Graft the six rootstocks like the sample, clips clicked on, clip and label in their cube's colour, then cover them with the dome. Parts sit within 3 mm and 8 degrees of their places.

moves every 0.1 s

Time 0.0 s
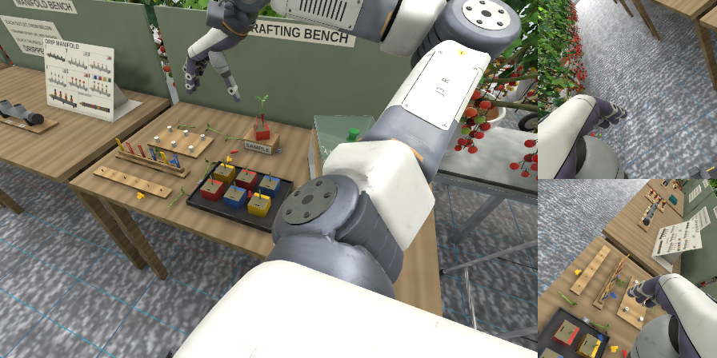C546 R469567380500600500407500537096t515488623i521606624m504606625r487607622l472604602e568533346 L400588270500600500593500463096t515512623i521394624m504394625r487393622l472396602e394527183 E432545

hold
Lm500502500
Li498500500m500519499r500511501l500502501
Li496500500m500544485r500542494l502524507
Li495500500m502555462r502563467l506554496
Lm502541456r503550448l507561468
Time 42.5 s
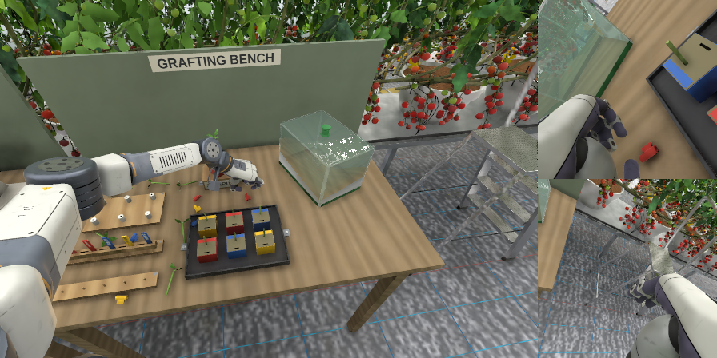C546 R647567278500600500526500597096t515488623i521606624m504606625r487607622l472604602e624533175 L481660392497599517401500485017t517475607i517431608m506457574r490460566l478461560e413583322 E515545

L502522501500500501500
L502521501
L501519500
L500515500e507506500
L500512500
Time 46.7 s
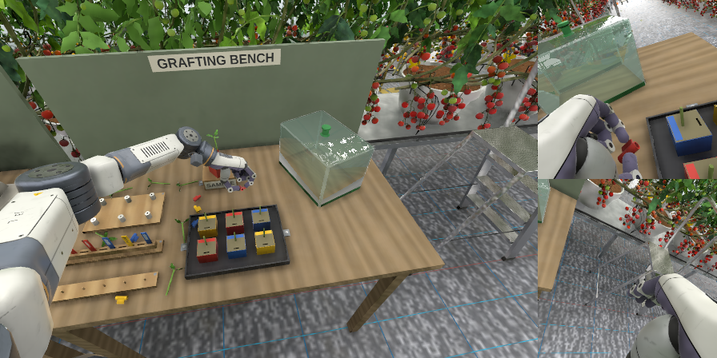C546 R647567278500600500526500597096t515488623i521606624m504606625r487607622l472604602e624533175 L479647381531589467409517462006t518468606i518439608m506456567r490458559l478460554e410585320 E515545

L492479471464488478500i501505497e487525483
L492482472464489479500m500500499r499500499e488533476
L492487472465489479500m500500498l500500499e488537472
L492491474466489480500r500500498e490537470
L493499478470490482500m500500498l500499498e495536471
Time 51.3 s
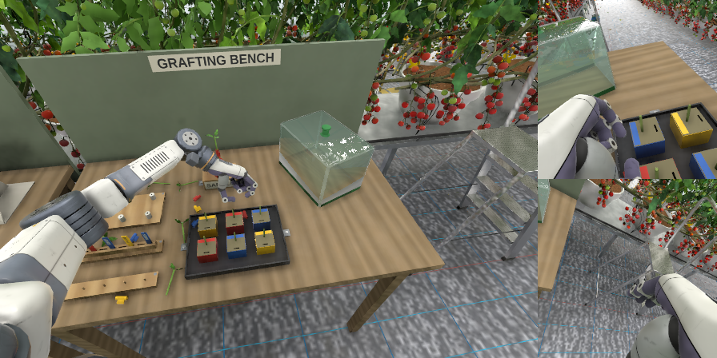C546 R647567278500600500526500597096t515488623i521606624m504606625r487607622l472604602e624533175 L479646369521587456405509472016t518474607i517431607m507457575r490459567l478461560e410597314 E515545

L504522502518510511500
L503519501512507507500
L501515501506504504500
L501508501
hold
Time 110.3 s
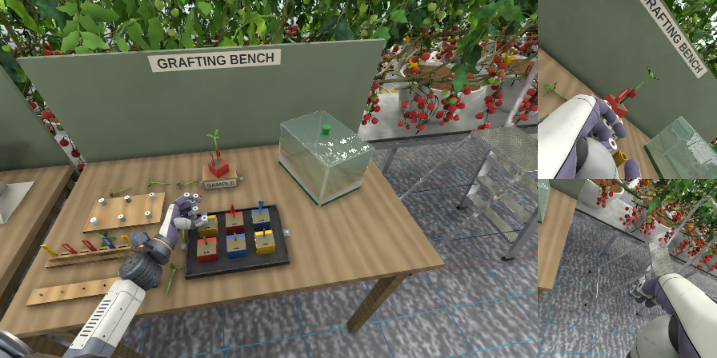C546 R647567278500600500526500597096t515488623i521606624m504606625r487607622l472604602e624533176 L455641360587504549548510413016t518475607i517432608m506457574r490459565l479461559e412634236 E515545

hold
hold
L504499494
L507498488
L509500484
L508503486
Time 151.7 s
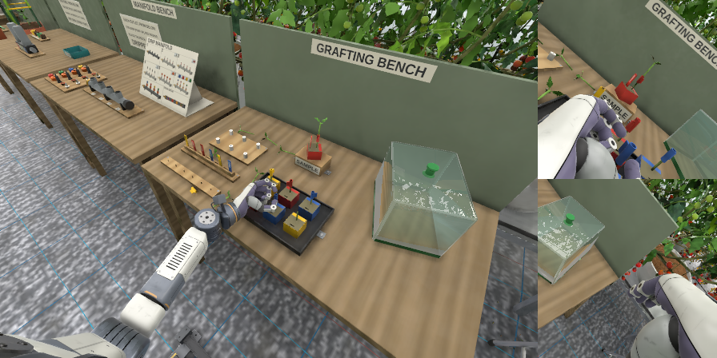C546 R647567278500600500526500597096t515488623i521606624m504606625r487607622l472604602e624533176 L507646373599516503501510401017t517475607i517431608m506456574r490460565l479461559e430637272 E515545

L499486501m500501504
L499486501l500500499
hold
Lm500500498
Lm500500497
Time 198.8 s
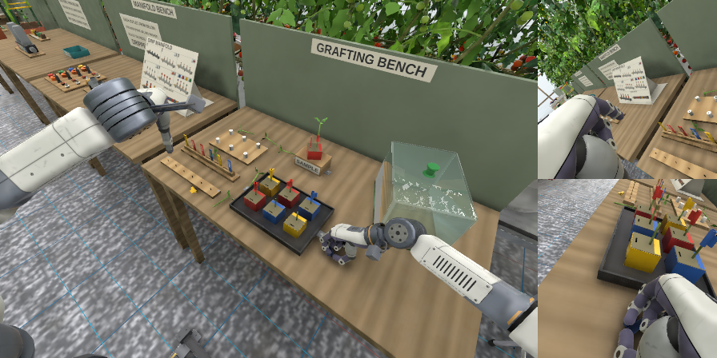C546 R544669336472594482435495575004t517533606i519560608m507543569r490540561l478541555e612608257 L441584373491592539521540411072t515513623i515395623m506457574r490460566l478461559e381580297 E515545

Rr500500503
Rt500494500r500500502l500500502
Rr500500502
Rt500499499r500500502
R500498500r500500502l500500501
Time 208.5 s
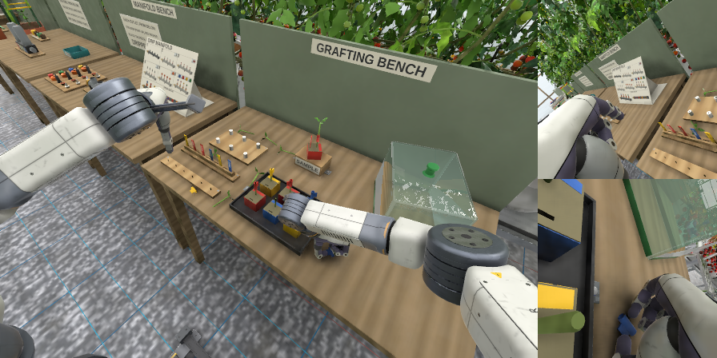C545 R545670338511595470595499531011t518529607i517567608m507544574r490540566l478539560e573594294 L441584373491592539521540411072t515513623i515395623m506457574r490460566l478461559e381580297 E515545

Ri501495500
Rt500501500i501495501
Rt500497500i500496501
Rt500499500i499500500
Rt500502499i500499499m500500499r500500499l500500499
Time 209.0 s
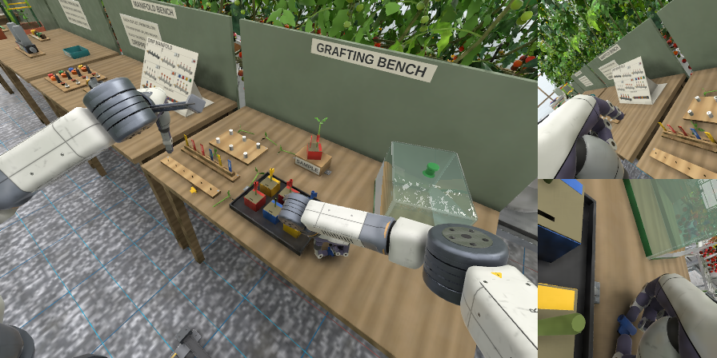C545 R545670338511595470595499531008t517529606i518560607m507544574r490540566l478539560e573594294 L441584373491592539521540411072t515513623i515395623m506457574r490460566l478461559e381580297 E515545

Rt500505499i500497499m500500497r500500497l501500497
hold
Rt501503499m500500497r500500497
R499501499m500500497r500500497l500500498
R499500499m500500497l500500498
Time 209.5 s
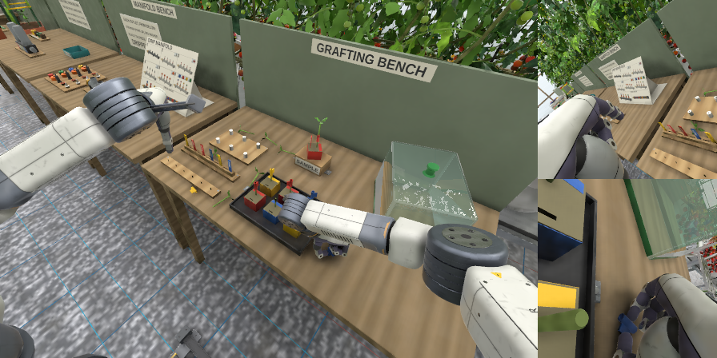C545 R545670338510595470595500531006t517531606i518561607m507544570r490540562l479539557e573594294 L441584373491592539521540411072t515513623i515395623m506457574r490460566l478461559e381580297 E515545

R500498499m500500497r500500497l500500498
R500495500i501496499m500500497l500501498
R500492500t500501499i501497499r500501498
R500488500l500501499
R500485500i500498499m500500501r499502500
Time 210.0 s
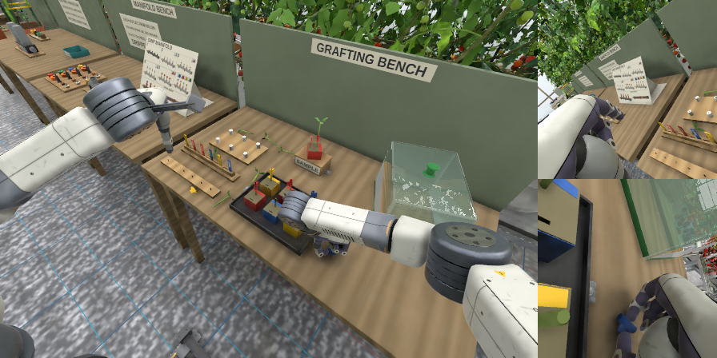C546 R544668337510595469595500531006t518531607i519561607m507544566r491541559l479540553e575593294 L441584373491592539521540411072t515513623i515395623m506457574r490460566l478461559e381580297 E515545

R500485500r499501501l500500501
R500486500m500500502
R500491500
hold
hold
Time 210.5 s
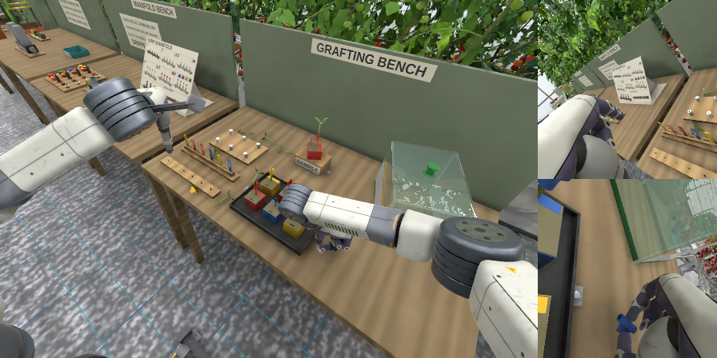C546 R544662337510595469595500531006t518531607i518561607m507544568r490542560l478540554e576590294 L441584373491592539521540411072t515513623i515395623m506457574r490460566l478461559e381580297 E515545

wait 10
R500499500
R499495501501500501500
R498489502503500501500e505492502
R494483505510500504500e511489501
R489479508517500506500
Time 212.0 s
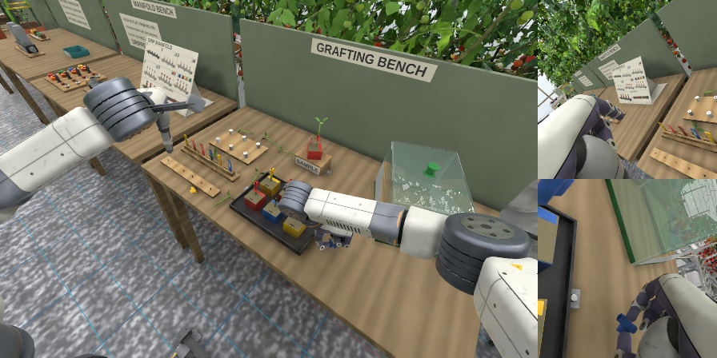C546 R543659338509596474595500531006t518531607i518561607m507544568r490542560l478540554e578588295 L441584373491592539521540411072t515513623i515395623m506457574r490460566l478461559e381580297 E515545

R482478512524499509500
R477477516529499510500
R473478520531499511500
R470479523532499512500
R467481525533499513500e499501500
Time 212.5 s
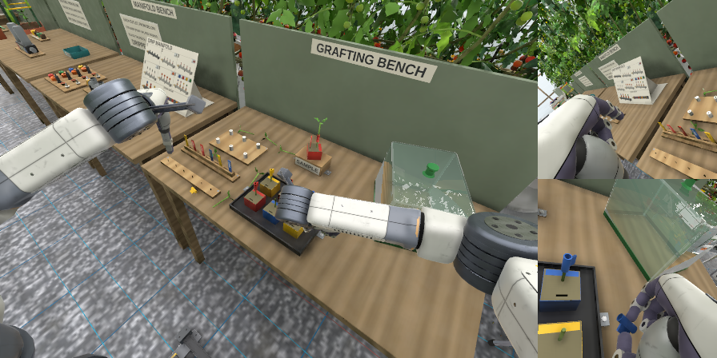C546 R532649348492598520594501533006t518531607i518561607m507544568r490542560l478540554e584587294 L441584373491592539521540411072t515513623i515395623m506457574r490460566l478461559e381580297 E515545

R466482525534499513500e495506500
R466483525534499512500e491520495
R467486525533499512500t499501499i501497499e486536488
R468488525533500512500t499502499m500500499e482545482
R470491525533500512500t499503498i500496498r500500499l501500499e478547479
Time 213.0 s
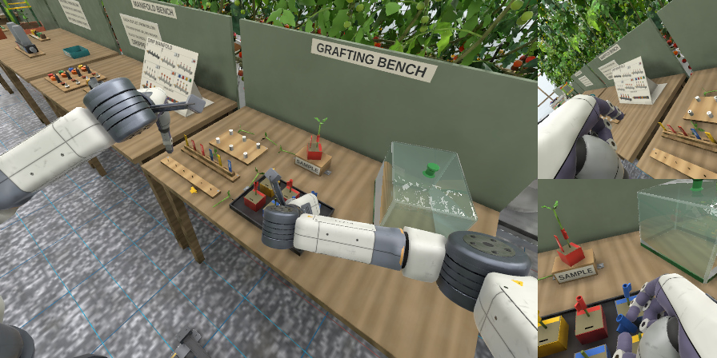C546 R515639363474570567594502535005t517531607i519561607m507544568r490542560l478540554e578598290 L441584373491592539521540411072t515513623i515395623m506457574r490460566l478461559e381580297 E515545

R474496522532500511500t500504498i500495498m500501498e476545477
R477501519530499510500r500501498e474540477
R482507514525499509500m500501498l500501499e473540472
R487512510520500507500i501496499e471543465
R494515504511500504500e476535469
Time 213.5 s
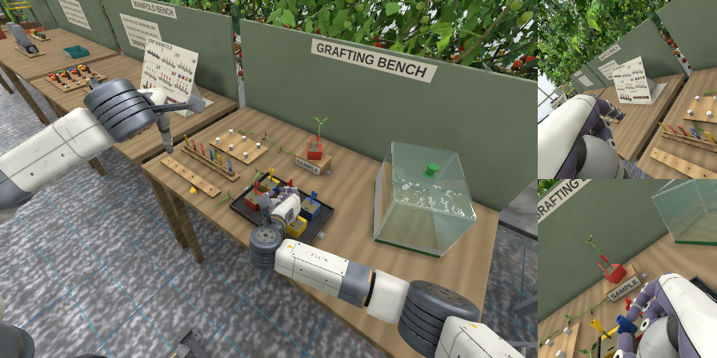C546 R504638372465529589593501536006t517531607i518560607m507545565r490542558l478541553e566617278 L441584373491592539521540411072t515513623i515395623m506457574r490460566l478461559e381580296 E515545

R499515501e484522479
R501509501t500503498e493509490
Rt500502498i500497499m500499501
Rm500499502r500499501l501499501
Rr500499502
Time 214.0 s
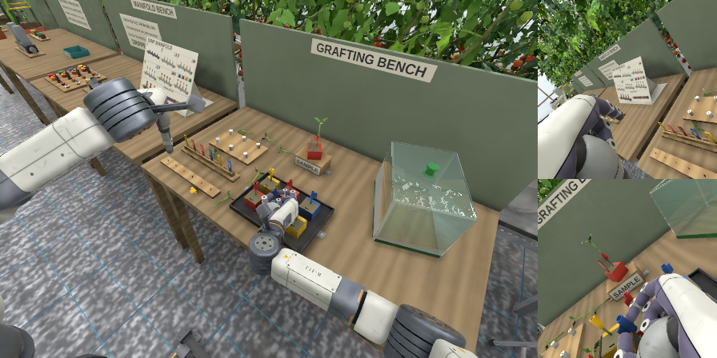C546 R503642373465525590593501536005t517532607i518560608m507544566r490542558l478541553e562623272 L441584373491592539521540411072t515513623i515395623m506457574r490460566l478461559e381580296 E515545

R500501499m500500502l501499502
hold
hold
R500501500
hold
hold
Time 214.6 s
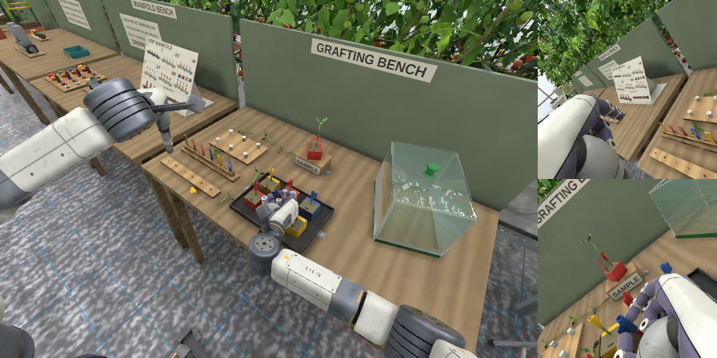C546 R504642372465525590593501536005t517532607i518560608m507544568r490541560l479540555e562623272 L441584373491592539521540411072t515513623i515395623m506457574r490460566l478461559e381580297 E515545

hold
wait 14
R499502500504501503500e485516480
R499506501507501506500e468529461
R500510499505501505500t501502499e468526461
R501508499e481513478
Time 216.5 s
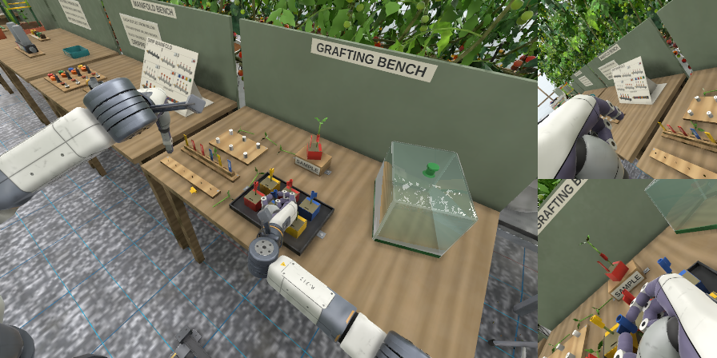C546 R503643373464518592593504536006t517532607i518560608m507544568r490541560l479540555e553631262 L441584373491592539521540411072t515513623i515395623m506457574r490460566l478461559e381580297 E515545

R501506499500501500500e494503494
R501507500498500499500e500499502
R500506501496500499500e503497505
R500505501495500498500e504497506
R500503500496500498500
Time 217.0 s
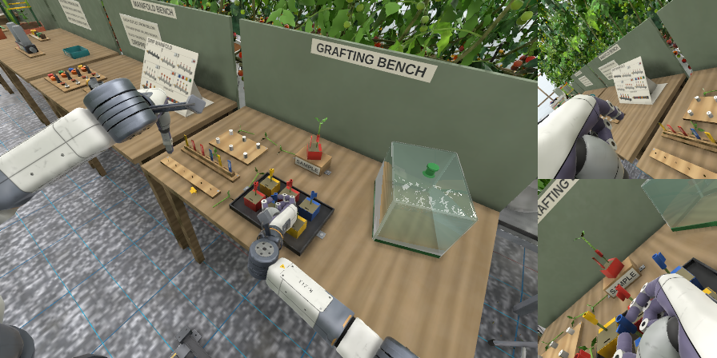C546 R503646373465521591593504535006t517531607i518560608m507544568r490541560l479540555e553631262 L441584373491592539521540411072t515513623i515395623m506457574r490460566l478461559e381580296 E515545

R500501500
R500500500499500500500
R500500500
hold
hold
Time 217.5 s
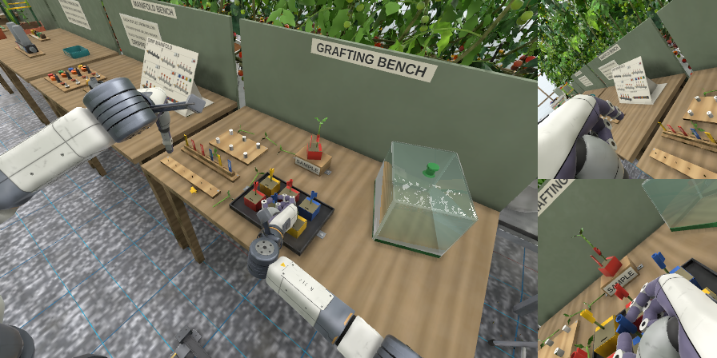C546 R503647373465524590594504535006t517531607i518560608m507544568r490541560l479540555e553630262 L441584373491592539521540411072t515513623i515395623m506457574r490460566l478461559e381580297 E515545

hold
hold
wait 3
Rt500502499i500498499
Rt500501500i500499500
Rt500499500i500501500
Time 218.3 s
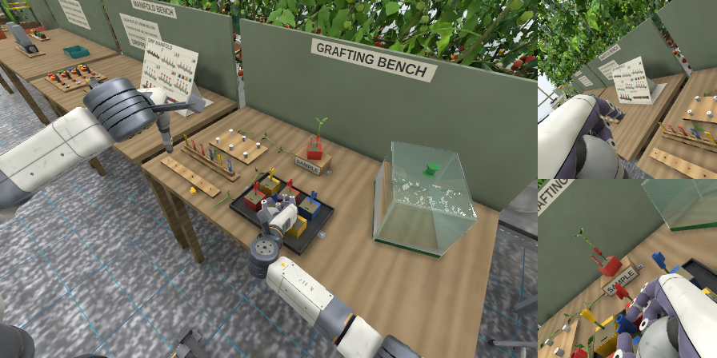C546 R503647373465524590594504535006t517531607i518560608m507544568r490541560l479540555e553630262 L441584373491592539521540411072t515513623i515395623m506457574r490460566l478461559e381580297 E515545

Rt500496501i500504500
Rt500494501i499507500
Rt500495500i499507500m500500503r500500502l500500502
Rt500497499m500499505r500498503l500499503
Rm500500505r500498503
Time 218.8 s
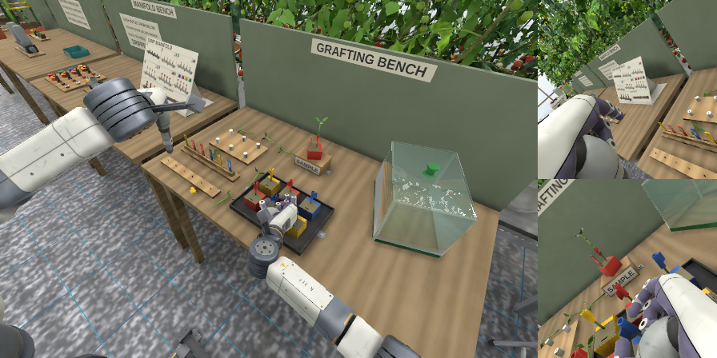C546 R503647373465524590594504535015t517525608i517567608m507544569r490541561l479540556e553630262 L441584373491592539521540411072t515513623i515395623m506457574r490460566l478461559e381580297 E515545

R500499500t500500499r500499503l500499503
R500495500m500500502l500500503e503498503
R500491500r500500502e506496506
R501487500r500501502e508495508
R500487500l501500500e507496507
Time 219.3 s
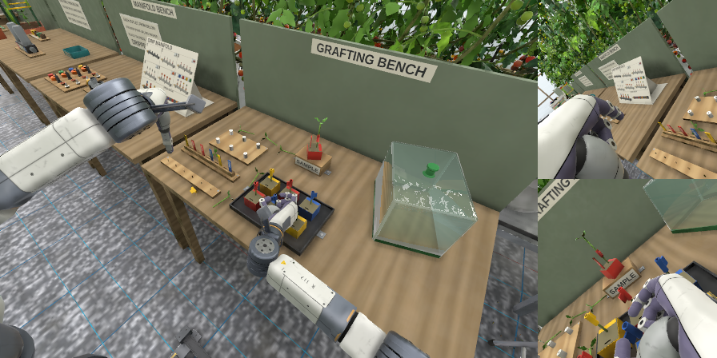C546 R503645373465524591594504535016t517525607i517569608m507543574r490540565l478539560e555629264 L441584373491592539521540411072t515513623i515395623m506457574r490460566l478461559e381580297 E515545

R500491500
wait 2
R500500500
hold
R500500501
R500499501
hold
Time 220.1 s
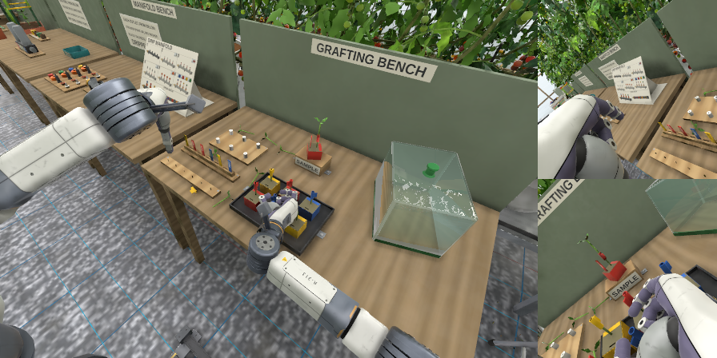C546 R503641373465524590594504535016t517525607i517569608m507543574r490541566l479539560e556629265 L441584373491592539521540411072t515513623i515395623m506457574r490460566l478461559e381580297 E515545

hold
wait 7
R495499499e499498503
R491497498e497496506
R488498497e496495507
R489502498e496495507
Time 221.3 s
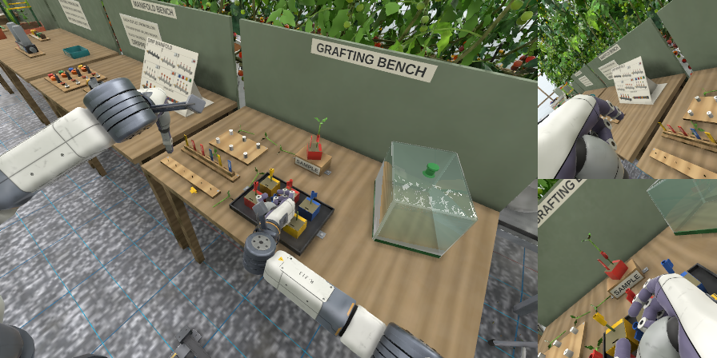C546 R501641372465524591594504535016t517525607i517569608m507543574r490541566l479539560e555628267 L441584373491592539521540411072t515513623i515395623m506457574r490460566l478461559e381580297 E515545

R493506498e498496506
R497507499e501496505
R500506500e502497504
R500507500e502498503
R500508500e499501500
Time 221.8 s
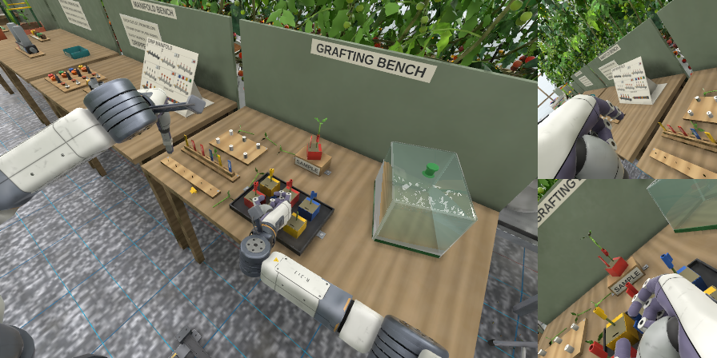C545 R499643372465524591594504535016t517525607i518569608m507543574r490541566l479539560e555626269 L441584373491592539521540411072t515513623i515395623m506457574r490460566l478461559e381580297 E515545

R500510500e497503497
R500511500e496504495
R500511500e496504495
hold
hold
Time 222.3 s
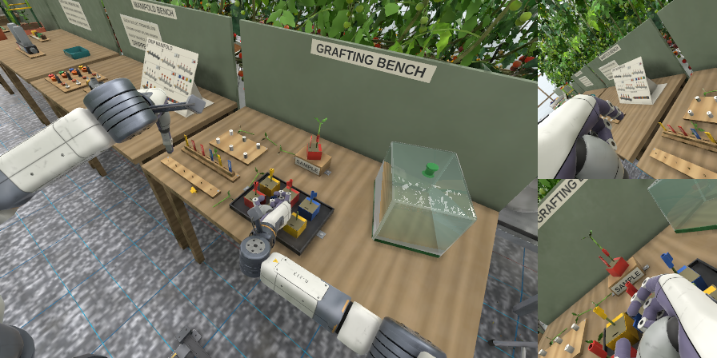C545 R499643373465523591594502535016t517525607i519569607m507543574r490541566l479539560e554627269 L441584373491592539521540411072t515513623i515395623m506457574r490460566l478461559e381580297 E515545

R501502500i498500501e504498503
R501495500i497500501e509495508
R505493502e513493509
R510493503i498500500e513494508
R512497503i499500500e512495504
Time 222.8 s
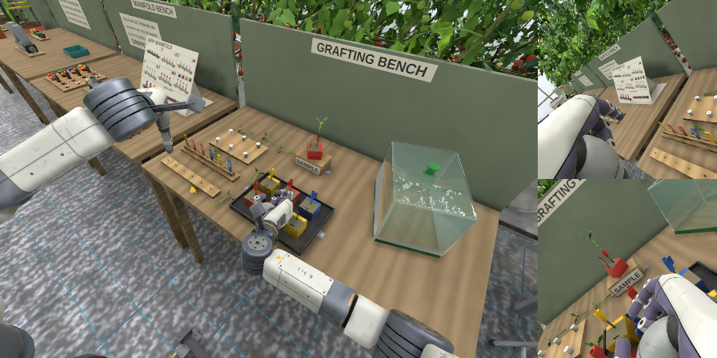C546 R500641372465525590594504535016t517525607i517569608m507543574r490541566l479539560e558624271 L441584373491592539521540411072t515513623i515395623m506457574r490460566l478461559e381580296 E515545

R511501502i500500499e509498501
R506503501e504499500
Re502500500
hold
hold
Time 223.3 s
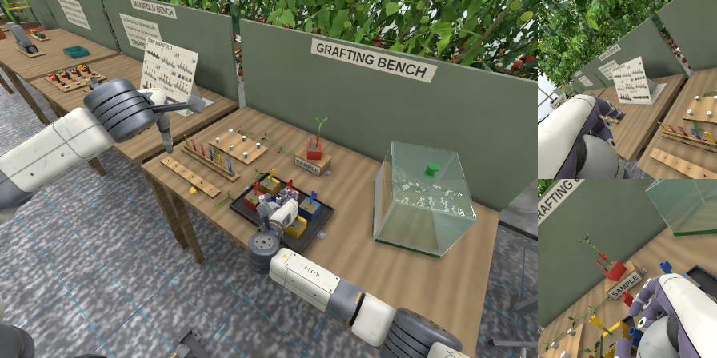C546 R503642373465524590594504535016t517525607i517569607m507543574r490541566l479539560e561624271 L441584373491592539521540411072t515513623i515395623m506457574r490460566l478461559e381580296 E515545

hold
hold
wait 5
R495498499
R491497498
R488498497
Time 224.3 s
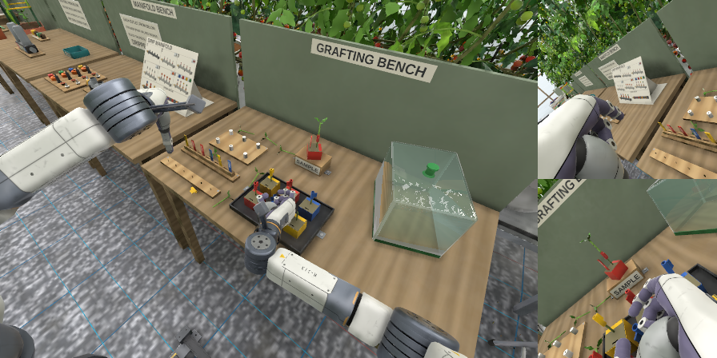C546 R501641372465524590594504535016t517525607i517569607m507543574r490541566l479539560e559624272 L441584373491592539521540411072t515513623i515395623m506457574r490460566l478461559e381580297 E515545

R490502497
R493506498
R497509499e492506493
R500510500e492507491
R500510500e493507491
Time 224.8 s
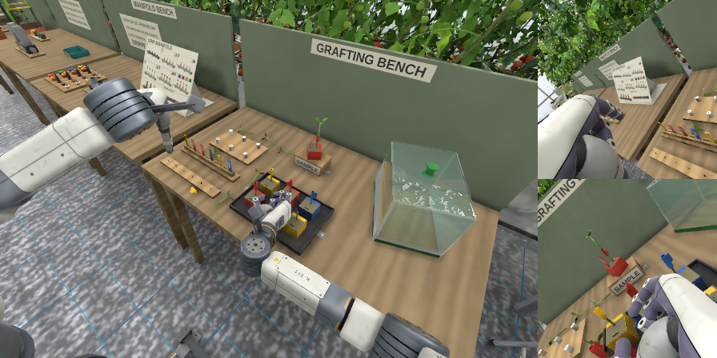C545 R499643372465524591594503535016t517525607i518568607m507543574r490541566l479539560e555626270 L441584373491592539521540411072t515513623i515395623m506457574r490460566l478461559e381580297 E515545

R500512500i499500501e494506492
R499515500e493506492
R500516500e493506491
R500518499i498500502e494506492
Ri497500502
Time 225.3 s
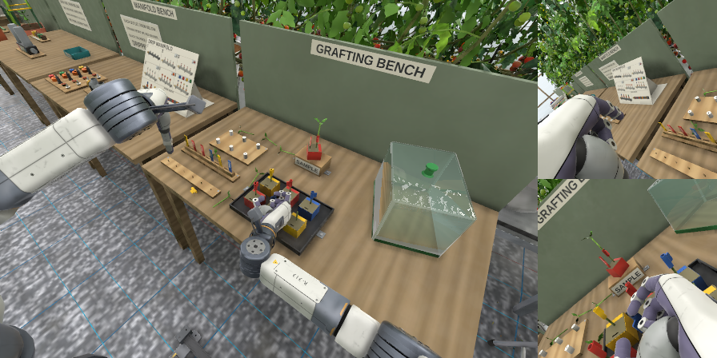C545 R499643373465523591594502535016t517525607i519569607m507543574r490541566l479539560e553627268 L441584373491592539521540411072t515513623i515395623m506457574r490460566l478461559e381580298 E515545

R500515500
R501505501i496499501e504499502
R502495501i495499501e509495507
R506492502e514494509
R509493503e515494508
